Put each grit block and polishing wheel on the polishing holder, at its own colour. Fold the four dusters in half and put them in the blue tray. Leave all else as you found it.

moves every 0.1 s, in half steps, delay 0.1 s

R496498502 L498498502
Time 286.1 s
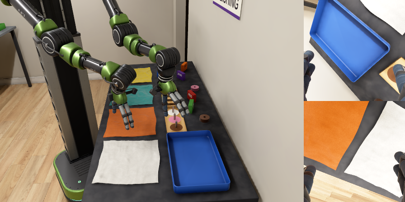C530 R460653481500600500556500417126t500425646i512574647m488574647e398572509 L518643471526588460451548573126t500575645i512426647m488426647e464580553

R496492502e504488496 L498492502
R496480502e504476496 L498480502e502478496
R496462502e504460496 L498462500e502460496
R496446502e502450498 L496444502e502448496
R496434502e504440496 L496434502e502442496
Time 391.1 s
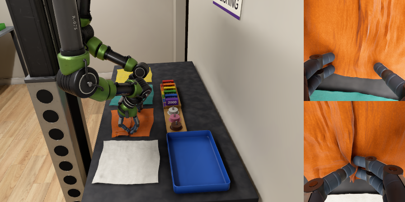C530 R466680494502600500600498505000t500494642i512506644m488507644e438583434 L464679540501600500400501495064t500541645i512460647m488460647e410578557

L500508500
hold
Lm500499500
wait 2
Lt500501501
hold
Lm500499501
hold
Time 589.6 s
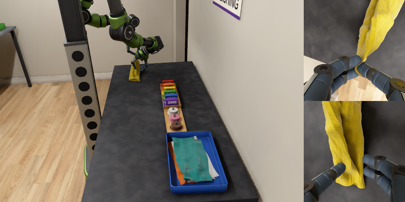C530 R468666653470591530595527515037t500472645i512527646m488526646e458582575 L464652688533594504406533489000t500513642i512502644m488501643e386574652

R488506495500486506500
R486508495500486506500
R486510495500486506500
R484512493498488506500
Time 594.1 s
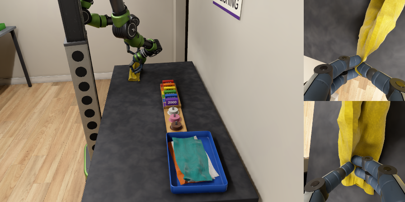C530 R461670652461589524591532527000t500492646i512504648m488506647e460580581 L464652688533594504406533489000t500513642i512502644m488501643e386574652

Rt500506499m500495500
Rt500507497i500492497m500496498
Rt500518490i500482492m500487494
Rt500527482i500475486m500480488
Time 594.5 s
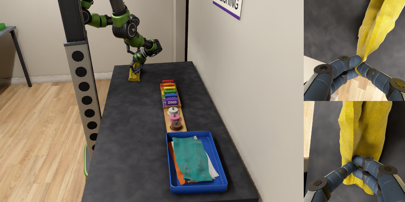C530 R461670652461589524591532527000t500494646i512505648m488502646e460580581 L464652688533594504406533489000t500513642i512502644m488501643e386574652

Rt500529480i500473484m500479487
Rt500528481m500481488
hold
Rt500526483m500483490
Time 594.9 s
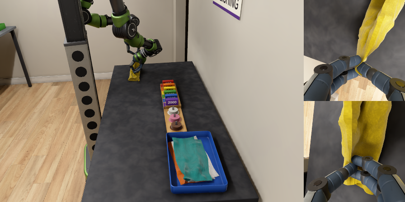C530 R461670652461589524591532527000t500497644i512504648m488499644e460580581 L464652688533594504406533489000t500513642i512502644m488501643e386574652

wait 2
R500494496500500496500 L500498498
R500488496501502492500
R501480492501504486500 L502496498498502500500
R501474490501504480500 L502496498
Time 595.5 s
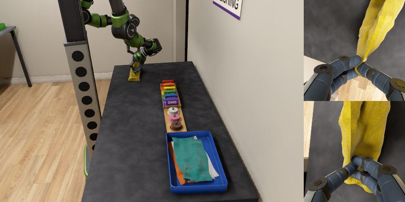C530 R462669652464590524592530527000t500497644i512504648m488499644e459581580 L464652688533594504406533489000t500513642i512502644m488501643e386574652

R503470488504504476500 L502494498498502498500
R503468488504504474500 L502492498498500498500
R505468488502506474500i500474485 L502492496498500498500
R505468488502506476500 L502490494496500498500
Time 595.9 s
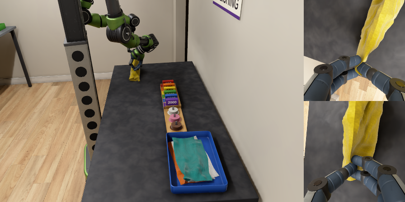C530 R463664650478594527596515525000t500497644i512504648m488499644e452583569 L465651688533594502406533489000t500513642i512502644m488501643e387574652

R507468488502504476500 L502490494
R507468488502504476500 L502488494496502496500
R507466488502504474500 L502488494496502496500
R507468488500504474500 L503486492496500496500
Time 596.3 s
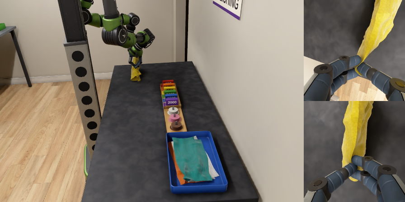C530 R464658648493596528598501522000t500497644i512504648m488499644e448583562 L465649687535594500407535489000t500513642i512502644m488501643e387574651

R507466488500504474500 L503486490496500496500
R509466489500504474500 L503484490496500496500
R509466485500504476500 L503482490496500494500
R509466487500504476500 L503482488496500494500
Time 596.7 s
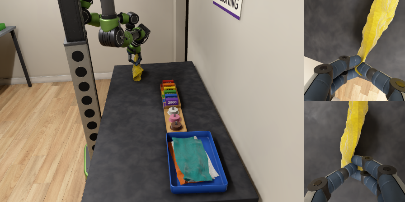C530 R466653646508596527597487520000t500497644i512504648m488499644e446583556 L466647686537593498408537488000t500513642i512502644m488501643e386574650

R509466485500504476500 L503482486496500494500
R509466487500504478500 L501480486496500494500
R511466485500504478500 L501478486497500492500
R511466485497504480500 L501478484497500492500
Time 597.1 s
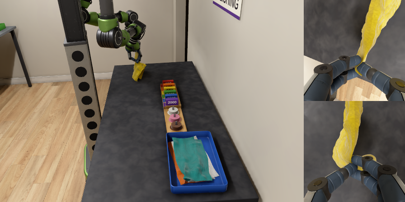C530 R468647644521594527595474518000t500497644i512504648m488499644e445582551 L466643684541591496409540487000t500513642i512502644m488501643e384572649

R511466483497504480500 L503478484497500492500
R511466485497504480500 L503478484497500492500
R511466485497504480500 L501478484497500492500
R511466485497504480500 L503476484497500492500
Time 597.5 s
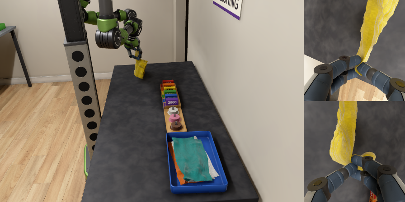C530 R470642641532591525592463516000t500497644i512504648m488499644e444582548 L467640681545589494411544486000t500513642i512502644m488501643e381571648

R509470485497502482500 L501480484499500492500
R509472487499502486500 L501482486499500492500
R507478490499502488500 L501486488
R505484492499502492500 L501488492
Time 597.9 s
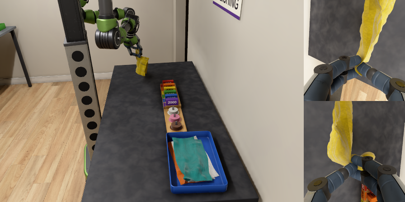C530 R472637639541588523588455515000t500497644i512504648m488499644e444582545 L467637679549587494413548486000t500513642i512502644m488501643e378569648

R502490494498502494500 L500492494i500518490
R502496496 L500496496500500498500
hold
L500500500
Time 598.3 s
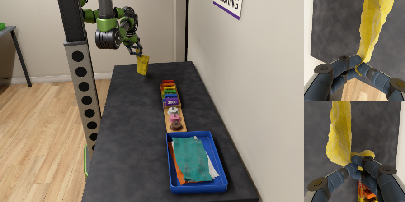C530 R473636638543587522587453515000t500497644i512504648m488499644e444581545 L468636678550586494414549486000t500513643i512503644m488501643e377569648

Lm500514492
hold
hold
hold
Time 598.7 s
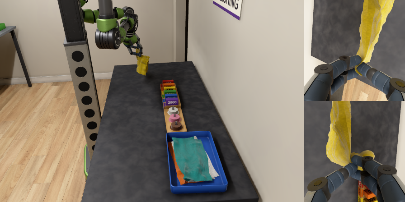C530 R473636638543587522587453515000t500497644i512504648m488499644e444581545 L467636678550586494414549486000t500513643i512503644m488501643e377569648

hold
hold
hold
hold
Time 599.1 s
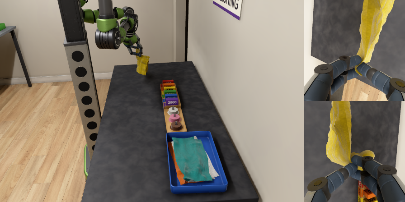C530 R473636638543587522587453515000t500497644i512504648m488499644e444581545 L467636678550586494414549486000t500513643i512503644m488501643e377569648

R496506496504500502500 L498500494502500502500
R493516491506500506500 L499500488
R487528483507500513500 L499500482506500502500
R485536481509500515500 L498500478508500505500
R487542481509500517500 L498504478508500505500
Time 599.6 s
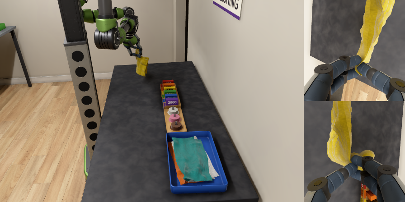C530 R471639637539589525589457514000t500497644i512504648m488499644e443581542 L467636676549587495413548487000t500513643i512503644m488501643e375568653

R493546485509498519500 L497508482508498507500
R500548494509496519500 L499516490506494506500
R508550501507492519500 L500520496505492508500
R515548509505490516500 L502524502503490508500
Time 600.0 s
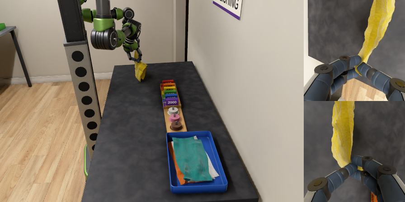C530 R470646635530591529593465513000t500497644i512504648m488499644e440580541 L467638674546589500412545487000t500513643i512503644m488501643e374569660

R521544516501490514500 L504524506501490508500
R524540522499488514500 L503526510501488508500
R526538524499488512500 L505526512499488508500
R528536526499488512500 L503526514499488508500
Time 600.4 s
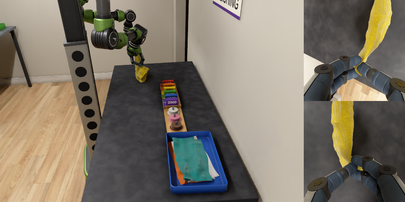C530 R473654638520593532595473519000t500497644i512504648m488499644e442582549 L467642675541591504411541482000t500513643i512502645m488501643e377571661

R530534526499488510500 L503526516499488508500
R530532526497488510500 L505526516499488508500i500518489
R532530526497488510500 L505526516497488508500
R532530528497488510500 L509526519497488508500
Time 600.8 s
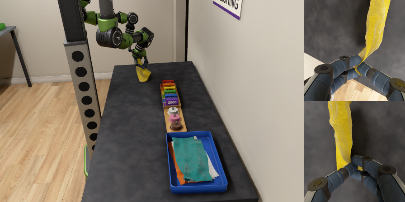C530 R478660642512594532594480526000t500497644i512503648m488499644e446583558 L468646678536593506410537476000t500513643i512502645m488501643e381573659

R534530527495490510500 L511528519497488508500
R534530527495490510500 L515530521497490508500
R534528525495492510500 L517532521497492510500
R534528525493494508500 L520532522495494510500
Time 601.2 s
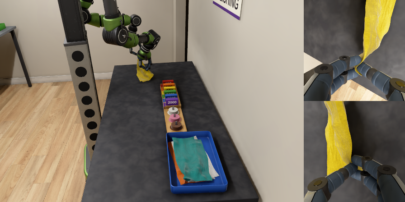C530 R484665647504595531594486532000t500497644i512503648m488499644e453583569 L470651681532595507410532469000t500513642i512502645m488501643e388576659

R534526525493496508500 L524532522495496510500
R534524523494498506500 L528534522495498510500
R533522518494500506500 L532534522495500510500
R529518516494502506500 L534534523493502510500
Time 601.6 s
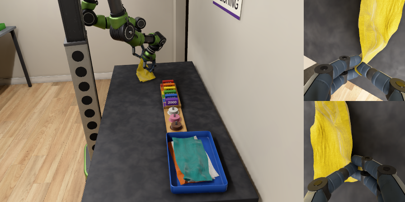C530 R489670651499596527593491535000t500497644i512503648m488499644e460581578 L474657685526596505409526467000t500513642i512502645m488501643e398579660

R525516514494504504500 L535532521493504510500
R521512510494508504500 L535530519493508510500
R518510505494510502500 L535530519493510510500
R514508503494514502500 L537530517491514507500
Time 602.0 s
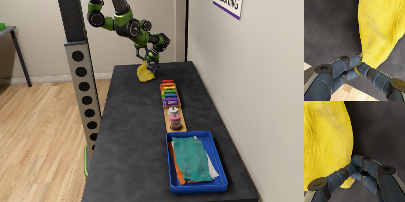C530 R494673653497597524595495532000t500497644i512503648m488499644e466579584 L480663688521598500407520468000t500513642i512502645m488501643e409582664

R512506503494514500500 L537530517491516507500
R510506501494516500500 L539530515491516509500
R508504501494518500500 L539530515493518510500
R508502503494520500500 L539530515493518510500
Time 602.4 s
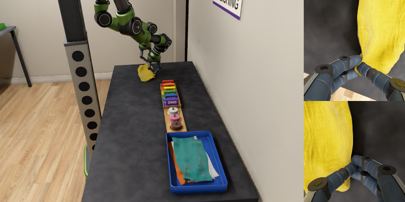C530 R496674654499598520597496524000t500497644i512504648m488499644e467578586 L486668691515599494404513476000t500513642i512502645m488501643e421583668

R506502504494520500500 L539530515493520510500
R506500504496518500500 L535526513493518508500
R504500504496516500500 L531522510495516508500
R502500502496512500500 L524516508498512506500
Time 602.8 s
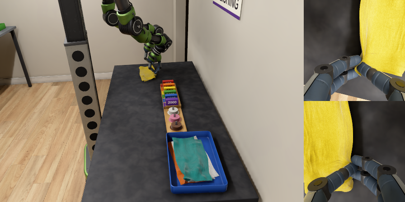C530 R497674654501599517599497514000t500497644i512504648m488499644e468577587 L493673694509599488401508486000t500513642i512502645m488501643e433582673

R500500502498510500500 L518512505498510504500
hold
hold
L500500498t500479489
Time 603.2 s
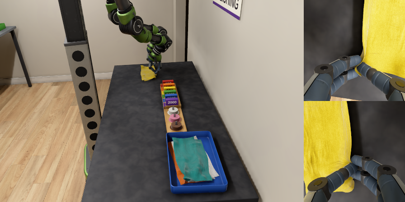C530 R498675655502599516600497508000t500497644i512504648m488499644e468577588 L496676695506599486401505491000t500512642i512503645m488501643e437582675

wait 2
Rt500525484
Rt500516490i500483490m500491494
Rt500498498i500501497m500507500
Rt500485501i500513499m500517502
Rt500483502i500515499m500517502
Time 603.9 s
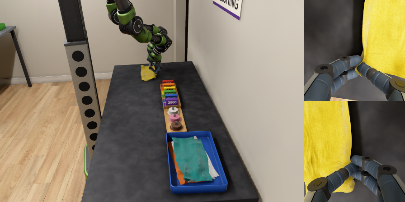C530 R498675655502599516600497508000t500497643i512504647m488501645e468577588 L496676695506599486401505491000t500512642i512502645m488501643e438582675

Rt500482503i500515500
Rt500492501i500507500
Rt500498500i500502500
Rt500502500
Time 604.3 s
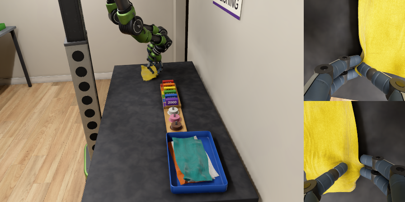C530 R498675655502599516600497508022t500479645i512519646m488517647e468577588 L496676695506599486401505491000t500512642i512502645m488501643e438582675

hold
hold
R500500498
R500502498498500500500
R500504496
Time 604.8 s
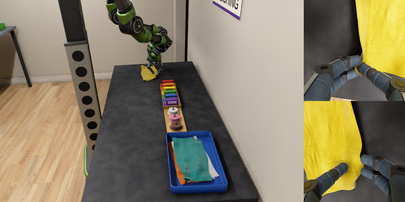C530 R498675655502599516600497508020t500481645i512519646m488518647e468577588 L496676695506599486401505491000t500512642i512502645m488501643e438582675

R498504494496500500500
R499504488492500499500
R499506484490500501500
R499506480486500501500
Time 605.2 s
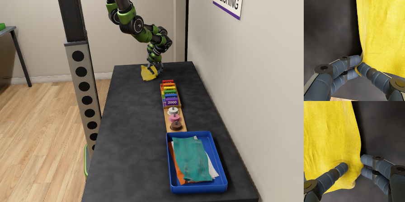C530 R498676654502599512600497508020t500481645i512519646m488518647e469577589 L496676695506599486401505491000t500512642i512502645m488501643e438582675

R500504478486500501500
R498504476484500501500
R498504478486500501500
R497502482488500501500
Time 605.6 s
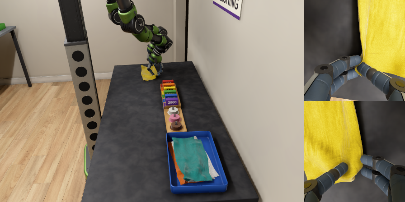C530 R498677650501600503600499509020t500481645i512519646m488518647e470576591 L496676695506599486401505491000t500512642i512502645m488501643e438582675

R499502486492500501500
hold
hold
hold
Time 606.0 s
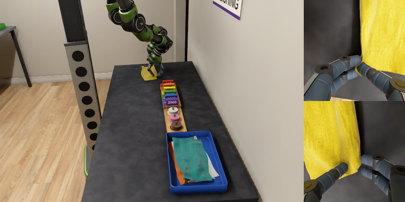C530 R498677648500600500600500509020t500481645i512519646m488518647e471575592 L496676695506599486401505491000t500512642i512502645m488501643e438582675

hold
hold
hold
R498498496
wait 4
R498494498t500497500i500501500m500502500
R498490498t500494500i500504500m500505500
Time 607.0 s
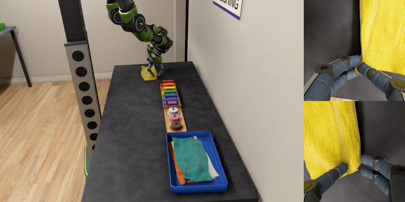C530 R498677648500600500600500509020t500481645i512519646m488518647e471575591 L496676695506599486401505491000t500512642i512502645m488501643e438582675

R496488498500506502500t500489500i500508500m500509500
R496490500500514504500t500493500
R494498500499522508500
R494504500501524508500
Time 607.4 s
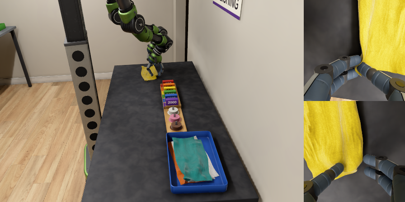C530 R497676648499600500600501504036t500472645i512525646m488526647e470576590 L496676695506599486401505491000t500512642i512502645m488501643e438582675

R494510498502518506500
R496512498
R498512498
R500510498
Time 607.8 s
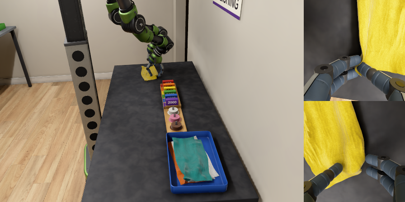C530 R497677648495600500600505495038t500472645i512527646m488527647e471576590 L496676695506599486401505491000t500512642i512502645m488501643e438582675

R498508498
R498506498
hold
hold
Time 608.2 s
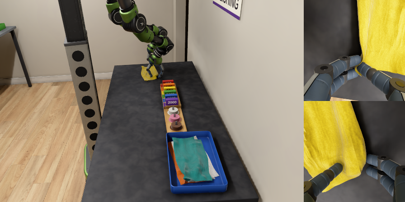C530 R497679648495600500600505495038t500472645i512527646m488527647e472575591 L496676695506599486401505491000t500512642i512502645m488501643e438582675

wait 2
R496500500t500503500i500498500m500497500
R496500502500502502500t500506499i500496499m500496499
R494500504t500503500i500497500m500497500
R494500504t500504499i500497499m500496499
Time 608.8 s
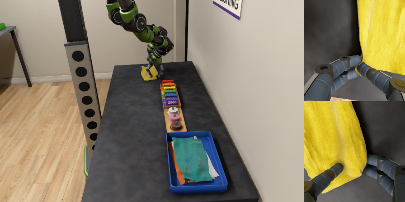C530 R497679648495600500600505494032t500475645i512524646m488524646e473575592 L496676695506599486401505491000t500512642i512502645m488501643e438582675

R492500503500500500500t500513496i500490498m500489498
R492498503t500523490i500482494m500481494
R492498503t500527487i500479492m500479492
R492498503t500520490i500482493m500482493
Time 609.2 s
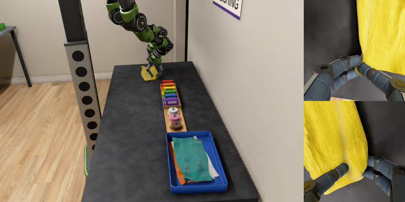C530 R496679649495600500600505494005t500491640i512513643m488512643e472575593 L496676695506599486401505491000t500512642i512502645m488501643e438582675

R492500501t500513495i500487496m500487496
R492500499
R492500499m500487495
R490498497t500515493i500487495m500485494
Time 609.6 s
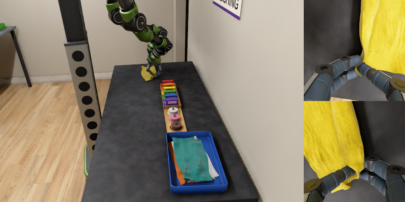C530 R495679650495600500600505494000t500495639i512508643m488509643e472575592 L496676695506599486401505491000t500512642i512502645m488501643e438582675

R490498497i500486494
R490500497
Rt500516492i500485494m500483493
hold
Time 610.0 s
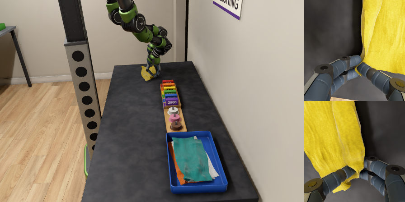C530 R493679650495600500600505494000t500495640i512508643m488509644e471575592 L496676695506599486401505491000t500512642i512502645m488501643e438582675

Rt500516491
Rt500517491i500484493m500482492
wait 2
R496496498500498498500t500518490 L496494498
R496492498500498496500i500483492 L494492498
R494486498500496494500 L492490497502502498500
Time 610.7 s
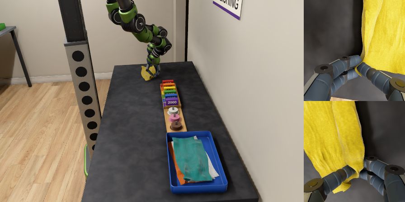C530 R493679650495600500600505494000t500495641i512508644m488509645e470576591 L496675695506599486401505491000t500512642i512502645m488501643e437582675

R496482498503496492500m500481491 L492486497502502496500
R494470498503492486500 L486478497504504494500
R492458495503488480500 L482466497505504492500
R486446493504486476500 L476456494505502488500
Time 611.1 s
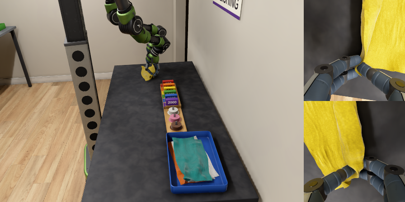C530 R493676650501600501600499498000t500495641i512508644m488509645e465578586 L494673695508599488401507493000t500512642i512503645m488501643e432582673

R485438491504486474500 L473448492505500486500
R481434491504488474500 L469442490505500482500
R479430488504490474500 L467436488507498480500
R477430484504492474500 L467432486508496478500
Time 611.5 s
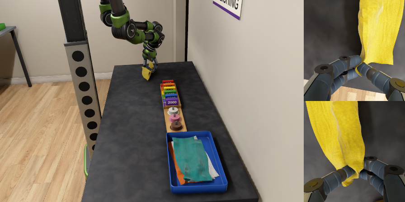C530 R491665649515599504599485505000t500495641i512508644m488509645e456582576 L490664694516598490401516494000t500512642i512503645m488501643e420583668

R477432482504492476500 L467432482506494476500
R478434476502492478500 L468432476506492476500
R480436470502492478500 L468436470504492478500
R483440463502492478500 L469438462503490480500
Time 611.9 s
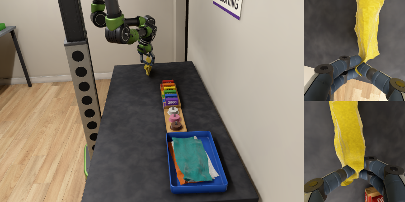C530 R488655646527596506596473509000t500495641i512508644m488509645e452583568 L486655691528596494404527492000t500513642i512503645m488501643e409582663

R487444457503492480500 L471442454503490480500
R490450451503490480500 L474446448503490480500
R492454445503490482500 L476450444503490482500
R494458439501490484500 L478456440503490484500
